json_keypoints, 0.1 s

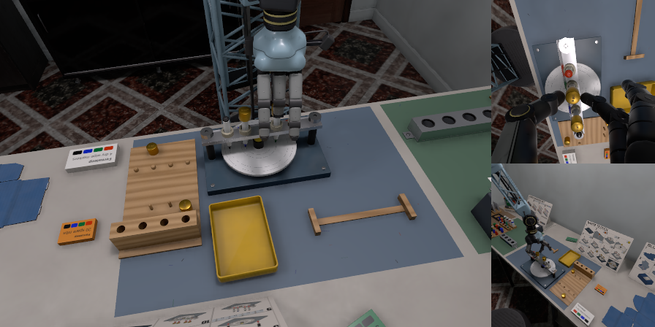R 503 -161 162, 3 -2 -100, 93 -36 4, 28, tips 0 -27 175, 30 95 176, 0 24 177, -30 94 176. Base. Camera 1010 -391 620, -62 18 -77, 34 94 -6
{"arm": {"points": [499.1, -159.2, 282.3, 481.0, -152.8, 161.4, 525.4, -170.0, 163.3], "thumb": [0.0, -27.1, 175.3], "index": [30.3, 94.8, 176.1], "middle": [0.0, 23.9, 177.4], "ring": [-30.3, 94.4, 176.2]}, "base": [0.0, 0.0, 0.000]}

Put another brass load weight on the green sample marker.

{"arm": {"points": [496.7, -162.3, 304.2, 472.9, -153.6, 183.1, 529.0, -175.5, 185.4], "thumb": [0.0, -33.4, 175.3], "index": [30.3, 113.8, 165.1], "middle": [0.0, 30.3, 177.7], "ring": [-30.3, 111.4, 167.2]}}
